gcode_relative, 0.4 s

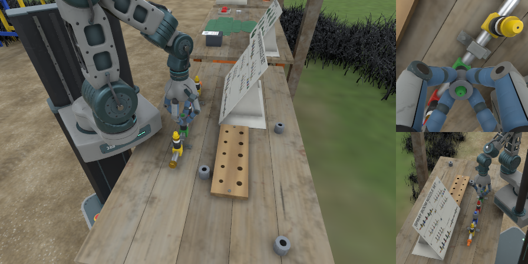R 218 242 100, 0 0 -100, -84 -54 0, 27, tips 0 -23 157, 21 0 157, 0 23 157, -25 0 157. Base. Camera 776 -108 588, -61 46 -65, 61 79 -2

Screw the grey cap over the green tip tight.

G91 G1 X-0.2 Y-0.4 Z-0.4 A0.1 B-0.1 C-46.4 S12.1
M100 (thumb) 0.0 1.1 -0.9
M100 (index) -2.0 0.0 -2.0
M100 (middle) 0.0 -2.0 -2.0
M100 (ring) 2.0 0.0 -2.0
